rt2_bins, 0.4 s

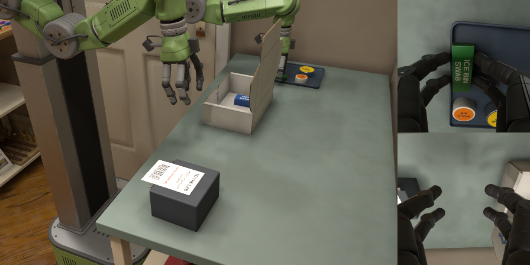R 436 -177 168, 17 1 -98, 0 100 1, 58, tips 19 -37 147, 18 37 147, -18 37 147, -18 -37 147. L 566 333 23, -1 0 -100, -5 100 0, 29, tips 19 19 147, 18 -26 146, -18 -28 147, -18 21 146. Base. Camera 775 -931 597, -31 77 -55, 93 38 0

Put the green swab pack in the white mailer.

0 128 128 128 128 128 128 137 128 128 128 128 128 128 128 128 128 128 128 128 128 128 128 128 128 128 194 128 130 128 128 128 128 128 128 128 128 124 128 128 128 128
